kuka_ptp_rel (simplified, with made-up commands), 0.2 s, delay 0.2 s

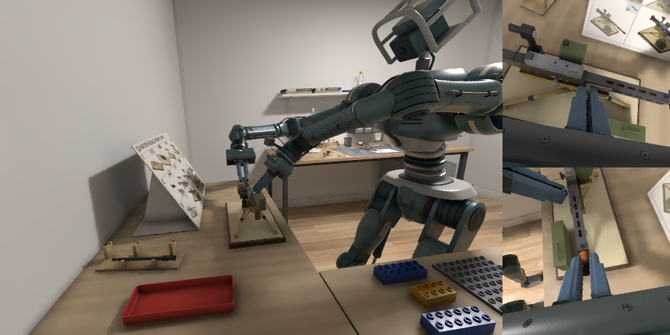R joints 68 34 -62 54 -72 73 -70, 621 -181 101, 12 69 -71, 98 -18 -1, 11. L joints 94 3 -115 77 -131 56 89, 617 -50 101, 71 -9 -70, -12 -99 0, 3. Torso joints 418. Base. Camera 850 602 345, -31 -92 -24, -94 32 -4

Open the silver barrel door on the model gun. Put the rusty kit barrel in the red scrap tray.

R: PTP_REL {A1 0.47, A2 0.17, A3 0.03, A4 0.32, A5 0.04, A6 0.36, A7 0.52}
R: GRIP(0.4)
L: PTP_REL {A1 0.67, A2 -4.23, A3 -0.41, A4 -3.84, A5 3.36, A6 5.48, A7 4.59}
L: GRIP(0.2)
SET_torso({t1 -5.6})
